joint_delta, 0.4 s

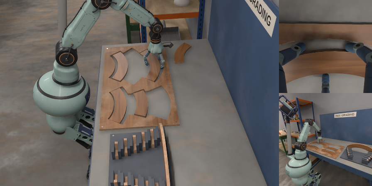R joints -9 21 101 -3 47 130, 465 77 14, 0 0 -100, -49 -87 0, 92, tips 0 -54 146, 46 27 146, -47 27 146. Torso joints 180. Base. Camera 353 -1494 1115, 0 76 -65, 100 -4 -5

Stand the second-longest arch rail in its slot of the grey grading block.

R500500501500498500474t500519500i495497500m509494500
